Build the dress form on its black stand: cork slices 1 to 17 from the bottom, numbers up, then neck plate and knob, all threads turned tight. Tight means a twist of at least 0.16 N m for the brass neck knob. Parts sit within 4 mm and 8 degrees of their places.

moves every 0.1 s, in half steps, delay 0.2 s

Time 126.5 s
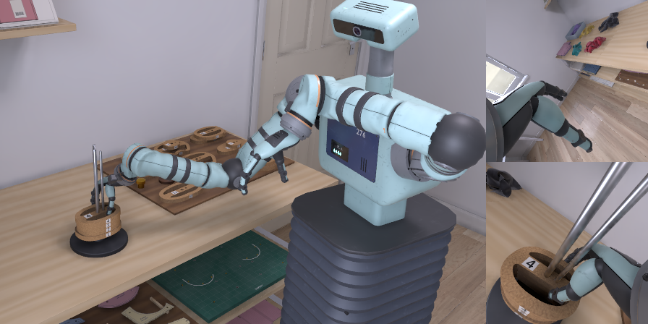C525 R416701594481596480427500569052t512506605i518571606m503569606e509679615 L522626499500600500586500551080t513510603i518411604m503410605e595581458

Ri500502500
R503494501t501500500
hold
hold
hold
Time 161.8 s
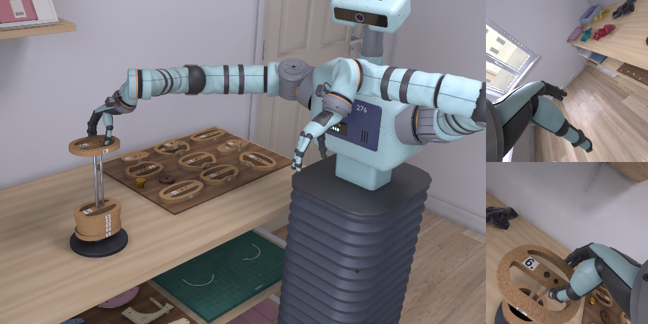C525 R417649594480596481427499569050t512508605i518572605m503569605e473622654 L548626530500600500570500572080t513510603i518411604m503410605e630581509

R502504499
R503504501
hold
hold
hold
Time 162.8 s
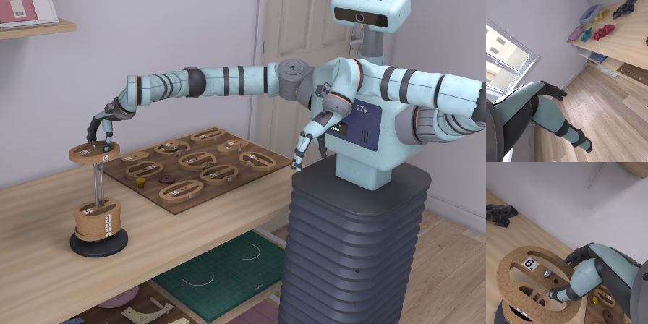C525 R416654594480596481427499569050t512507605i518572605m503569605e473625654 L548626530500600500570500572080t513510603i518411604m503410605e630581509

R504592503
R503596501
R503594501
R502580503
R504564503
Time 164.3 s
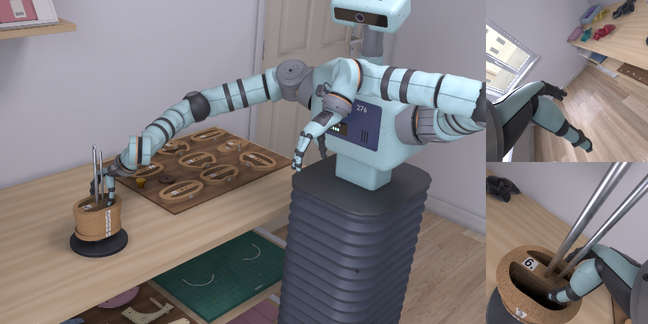C525 R416694594480596481427499569056t513505605i518574605m503571605e477643652 L548626530500600500570500572080t513510603i518411604m503410605e630581509

Re507520496
R503496501500498500500e517546493
Re525560488
Re530560481
Re534558474
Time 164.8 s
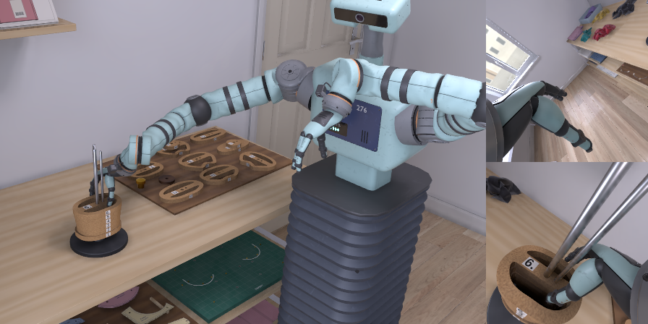C525 R417694594481596481427499568064t512501605i518578606m503577605e479647652 L548626530500600500570500572080t513510603i518411604m503410605e630581509

R503496501e535554469
Re537548463
Re538540461
Re538534458
R503498501e539530455
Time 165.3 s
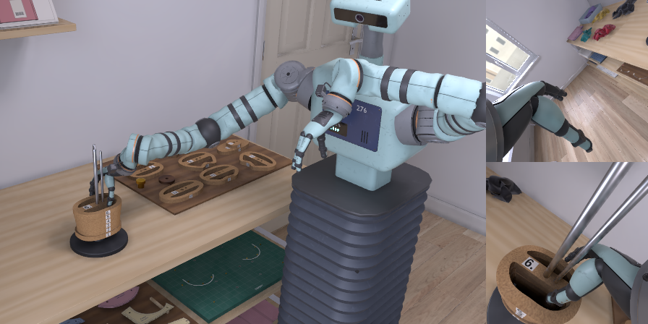C525 R416694594481596480427500568064t512501605i518578606m503577605e488663646 L548626530500600500570500572080t513510603i518411604m503410605e630581509

Re538522454
Re536516453
Re535510451
Re534506449
R502484499
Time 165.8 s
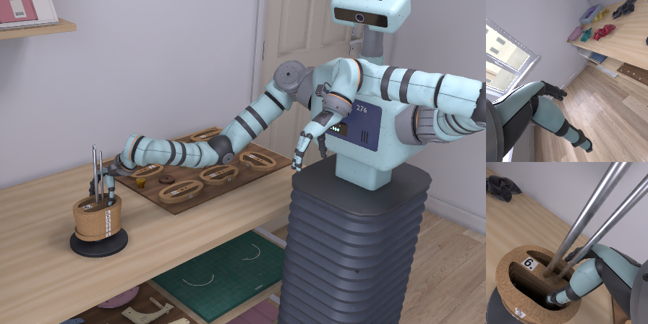C525 R416694594481596480427500568064t512501605i518578606m503577605e498670634 L548626530500600500570500572080t513510603i518411604m503410605e630581509

R503468501501502502500
R511464512
R525470525
R542478543
R558486559
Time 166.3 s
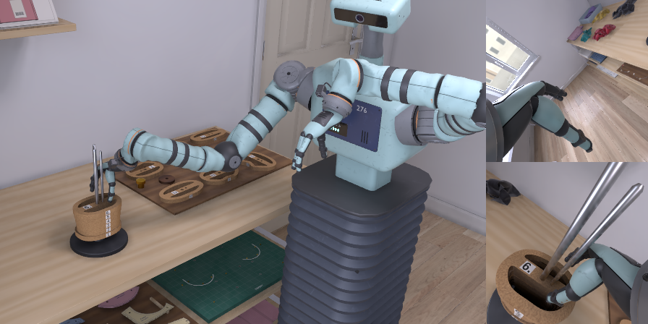C525 R417690594481596481427499568064t512501605i518578606m503577605e503671627 L548626529500600500570500572080t513510603i518411604m503410605e630581509

R565482567
R565468567
R554448557
R542428543e506494483
R526412527
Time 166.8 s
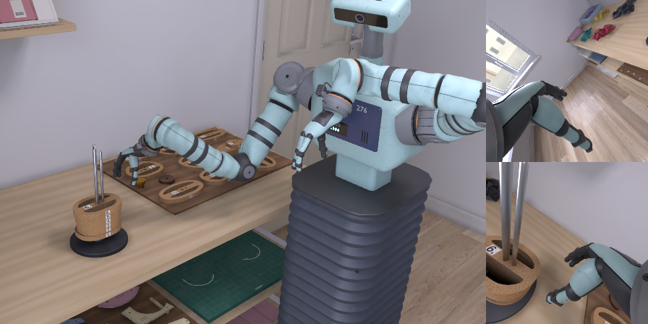C525 R432684610480596480427499568064t512501605i518578606m503577605e515682630 L548626530500600500570500572080t513510603i518411604m503410605e630581509

R511402512
R505400504
R503398501
R502398499
R503400501
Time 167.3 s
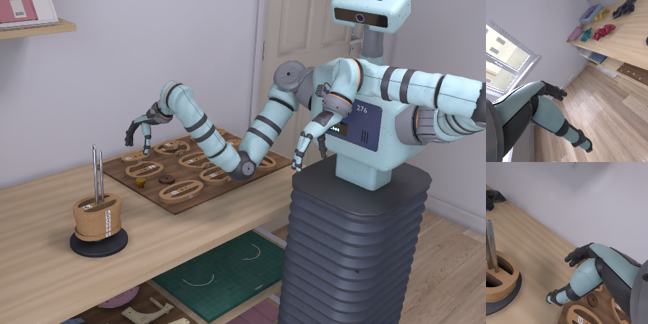C525 R438661617481596480427499569064t512501605i518578606m503577605e512674620 L548626529500600500570500572080t513510603i518411604m503410605e630581508

R503412501
R501428502
R501454502
R501480502
hold
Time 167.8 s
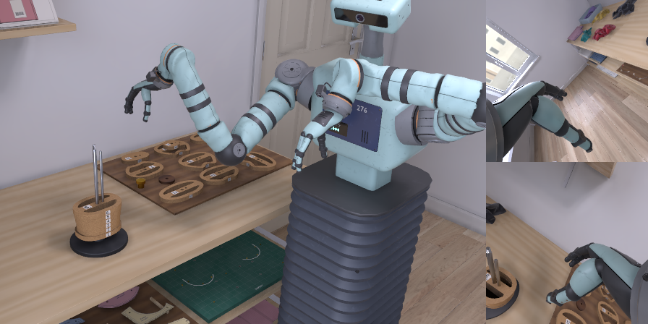C525 R438637617481596481427499569064t512501605i518578606m503577605e504656609 L548626529500600500570500572080t513510603i518411604m503410605e630581509

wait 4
R501498502
R499498503
hold
hold
hold
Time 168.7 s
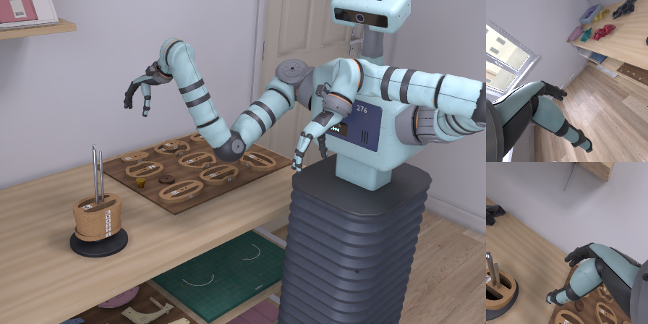C525 R438635617480596481427499569064t512501605i518578606m503577605e504654608 L548626529500600500570500572080t513510603i518411604m503410605e630581509

B503500500
B510500500
B521500500
B531500499
R493504492 B540500499
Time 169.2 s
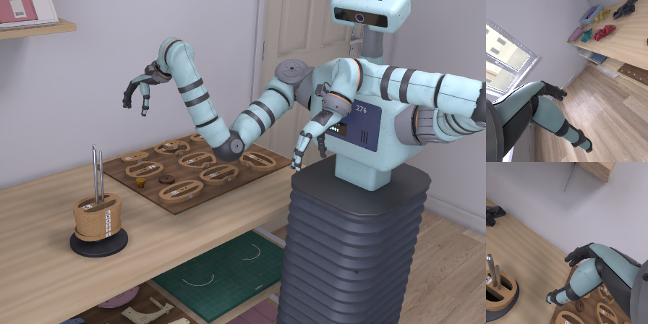C525 R437634616480596481427499569064t512501605i518578606m503577605e502654607 L547625528500600500570501572080t513510603i518411604m503410605e628581507

B547500499
B553500500
B557500500
B559500499
B559500499
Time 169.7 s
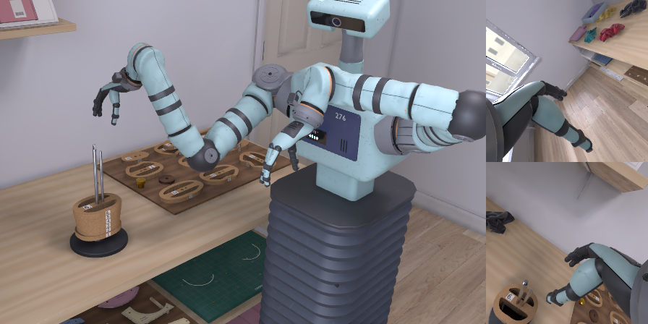C525 R418635597480596481427499569064t512501605i518578606m503577605e486655591 L528626510500600500570500571080t513510603i518411604m503410605e612581491

B558500499
B554499499
B548499499
B541500500
B533500500
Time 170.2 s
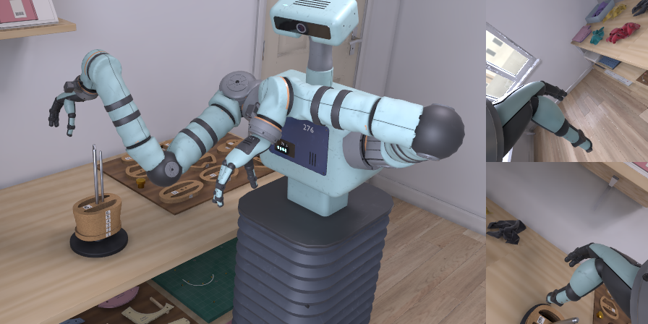C525 R396635575481596481428499569064t512501605i518578606m503577605e464655569 L506626487500600500570500571080t513510603i518411604m503410605e590581468

B523500500
B513500500
hold
hold
hold
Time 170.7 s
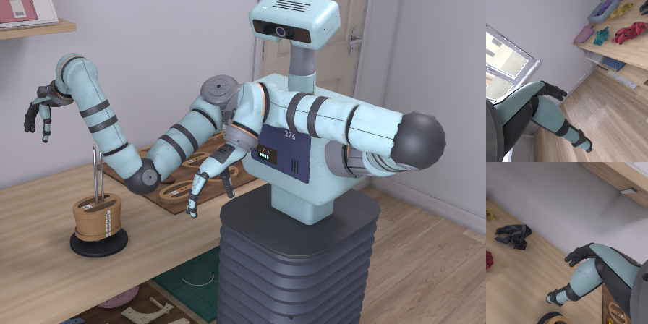C525 R387635566480596481428499569064t512501605i518578606m503577605e453654557 L496626478500600500570500571080t513510603i518411604m503410605e579580457

hold
hold
hold
hold
hold
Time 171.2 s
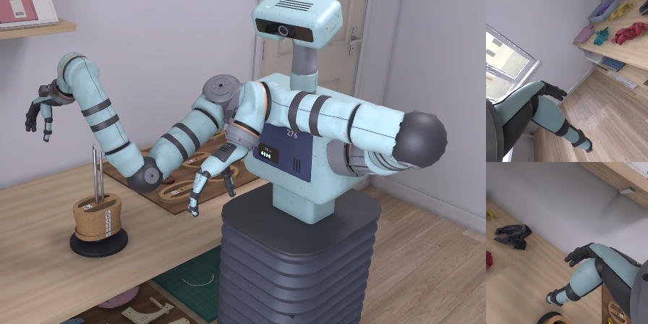C525 R387635566480596481428499569064t512501605i518578606m503577605e453655557 L497626478500600500570500571080t513510603i518411604m503410605e578581457

hold
hold
R502506515500490500500t500499500
R500514532500478500500
R500520546500470500500
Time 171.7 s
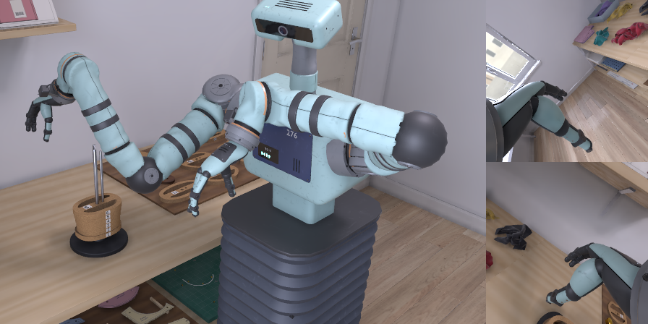C525 R387635566481596481427499568064t512501605i518578606m503577605e453655557 L497626478500600500570500571080t513510603i518411604m503410605e578581457

R502522554500466500500
R502524556500464500500
R502524556500462500500
R501524555500462500500
R501524555500462500500e484506525
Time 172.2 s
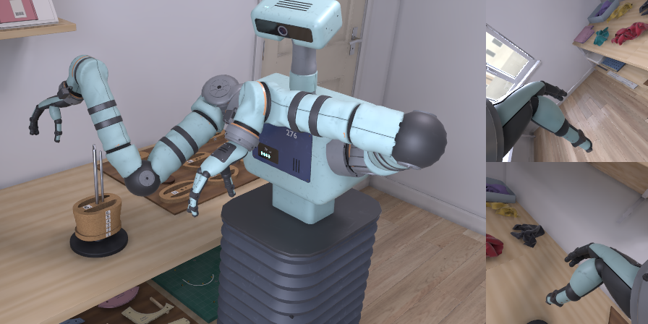C525 R387642579487596476410499543065t512500605i518578606m503577605e451660564 L497626478500600500570500571080t513510603i518411604m503410605e578581457

R502524556502464499500
R503524555502464499500
R502524554500464500500
R501524555500464500500e474460498
R501524555500464500500e469446494
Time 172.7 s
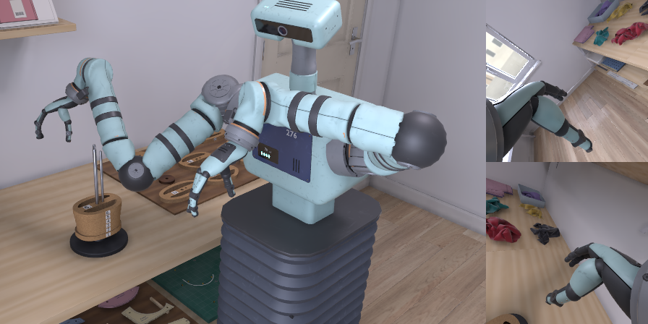C525 R388649594497596473400499508065t512500605i518578606m503577605e447660569 L497626478500600500570500571080t513510603i518411604m503410605e578581457

R502524554502462499500e464440502
R502524554503462501500e460436511
R502522554503464501500e461432520
R502522554502464499500e460436531
R502522554502462499500e464444543
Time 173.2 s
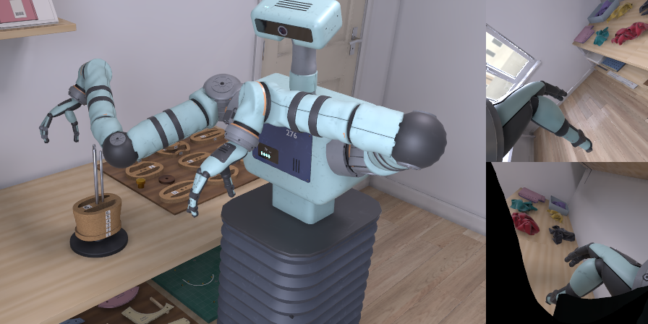C525 R388657609506596473404499472065t512500605i518578606m503577605e437644570 L497626478500600500570500571080t513510603i518411604m503410605e578581457

R504524553503462501500e468452550
R506522552503464501500e473460554
R509522550503464501500e477470557
R513522548503462501500e480478559
R517524548501462502500e485484559
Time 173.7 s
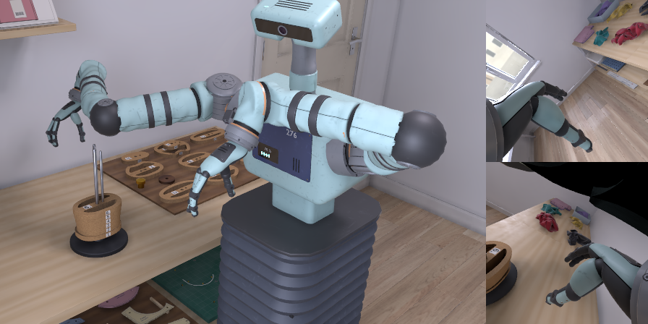C525 R388665623516596477420499441065t512500605i518578606m503577605e427628582 L497626479500600500570500571080t513510603i518411604m503410605e578581457

R519524547501464502500e488488557
R524522546503464501500e491492553
R527522544502462499500e494496551
R531522543502462499500e497500548
R532522542501464502500e500504541
